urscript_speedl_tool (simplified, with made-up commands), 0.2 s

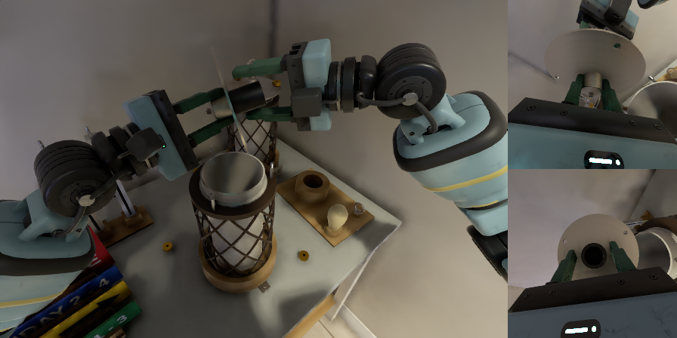R -8 163 362, -91 23 34, 26 96 5, 62. L -51 178 347, 76 -10 64, 29 93 -20, 33. Base. Head -12 41. Camera 1357, 0 66 75, 100 0 0

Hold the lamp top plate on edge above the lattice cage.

right: speedl(in_tool([0.000, 0.000, 0.000, 0.00, 0.00, 0.00]), a=5)
right: rq_move(112)
left: speedl(in_tool([0.000, 0.000, 0.000, 0.00, 0.00, 0.00]), a=5)
left: rq_move(202)
set_base([0.000, 0.000, 0.00])
set_head([0.00, 0.00])
